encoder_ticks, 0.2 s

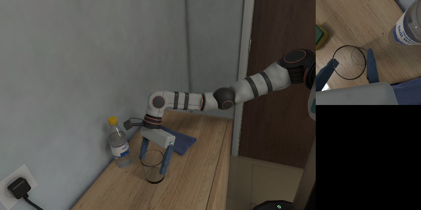R joints 59 21 44 -150 81 -39, 650 -239 74, 45 21 -87, 41 -91 -1, 95. Torso joints 732. Camera 720 280 556, -24 -84 -48, -93 34 -12
2723,2284,2545,338,2972,1609,95,732

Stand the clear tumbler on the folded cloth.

2715,2277,2521,337,2942,1600,91,732
